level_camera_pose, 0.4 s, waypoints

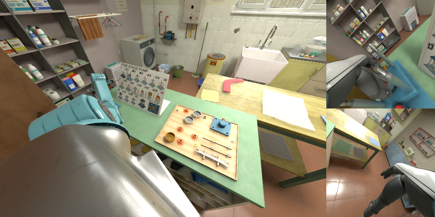R 536 316 -241, 0 100 0, 92 0 39, 96, tips 15 -12 123, 21 106 124, 4 106 125. L -451 511 620, 0 100 0, 87 0 -49, 53, tips 14 -12 124, 24 -80 125, 6 -80 125. Base. Head 53 45. Camera 1458, 0 70 71, 100 0 0
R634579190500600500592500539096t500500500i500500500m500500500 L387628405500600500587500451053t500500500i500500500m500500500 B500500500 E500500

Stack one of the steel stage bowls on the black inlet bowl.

L387628405500600500587500451062t500506500i500494500m500494500
